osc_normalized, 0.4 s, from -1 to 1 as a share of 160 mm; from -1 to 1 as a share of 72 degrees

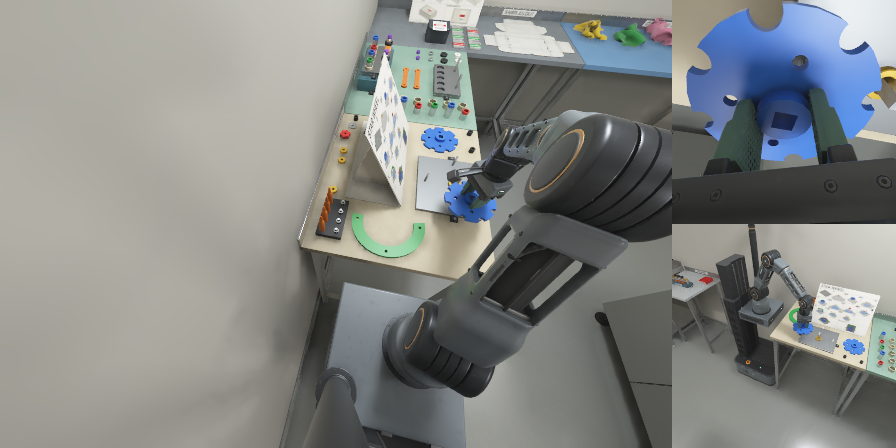R 477 -125 104, 0 0 -100, 91 42 0, 41. Base. Head 12 60. Camera 5 180 641, 49 10 -87, 21 -98 0

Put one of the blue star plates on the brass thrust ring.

[0.529, 0.045, 0.065, 0.000, 0.000, 0.000, 0.33, 0.000, 0.000, 0.000, 0.000, 0.000]
